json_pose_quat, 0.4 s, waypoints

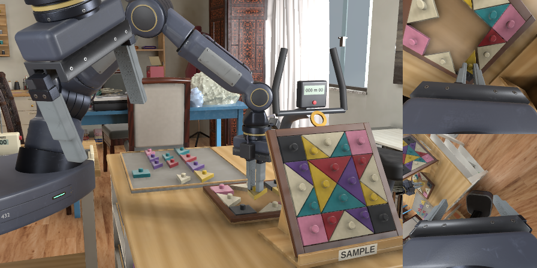R 603 -237 1125, 0 39 -92, 4 -92 -39, 110. L 545 351 871, 0 1 -100, 97 -26 0, 14. Base. Camera 919 -591 1197, -48 86 -19, 87 49 -1
{"right": {"position": [0.603, -0.237, 1.125], "rotation": [0.198, -0.980, -0.020, -0.003], "gripper": 0.110}, "left": {"position": [0.545, 0.351, 0.871], "rotation": [0.003, -0.794, -0.608, 0.000], "gripper": 0.014}, "base": [0.000, 0.000, 0.000]}

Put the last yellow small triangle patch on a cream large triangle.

{"right": {"position": [0.602, -0.236, 1.125]}, "left": {"position": [0.553, 0.349, 0.865], "rotation": [0.002, -0.779, -0.627, 0.000], "gripper": 0.013}, "base": [0.000, 0.000, -0.001]}
